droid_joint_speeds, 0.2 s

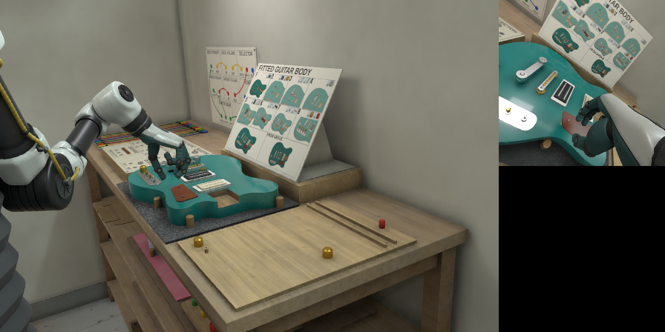R joints 21 -1 84 -34 -87 61, 514 -312 940, 2 1 -100, 44 -90 0, 21, tips 15 29 124, 23 65 125, 6 65 126, -10 40 66, -21 39 59. Torso joints 457. Base. Camera -529 -570 1272, 95 6 -30, 4 -100 -7

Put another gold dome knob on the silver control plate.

[-0.48, 0.18, 0.59, 0.02, -0.38, 0.35, 0.78, 0.000, 0.000, 0.000, 0.000, 0.000, 0.000, 0.000, 0.000, 0.000, 0.000, 0.000, 0.000, 0.000, 0.000, 0.000, 0.000, 0.000, 0.000, 0.00]
